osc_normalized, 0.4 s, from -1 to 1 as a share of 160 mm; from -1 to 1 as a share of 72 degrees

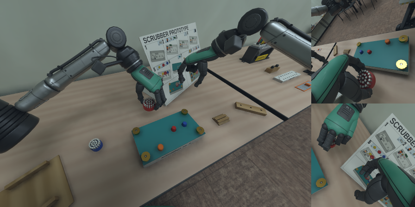R 598 -137 130, 0 0 -100, 55 83 0, 42, tips 15 18 125, 24 75 126, 6 75 125, -10 40 66, -22 39 59. L 515 19 86, 0 0 -100, 39 92 0, 41, tips 15 -14 124, 24 -71 125, 7 -70 125, -10 -43 56, -22 -42 51. Base. Head 0 26. Camera 245 0 370, 69 0 -72, 0 -100 0

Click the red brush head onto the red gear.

[0.000, 0.000, 0.000, 0.000, 0.000, 0.000, 0.12, 0.000, 0.000, 0.000, 0.000, 0.000, 0.000, 0.000, 0.000, 0.000, 0.000, 0.000, 0.000, 0.000, 0.000, 0.000, -0.396, -0.407, -0.009, 0.003, -0.003, -0.336, 0.45, 0.000, 0.000, 0.000, 0.000, 0.000, 0.000, 0.000, 0.000, 0.000, 0.000, 0.000, 0.000, 0.000, 0.000, 0.000, 0.000, 0.000, 0.000, 0.000, 0.000]
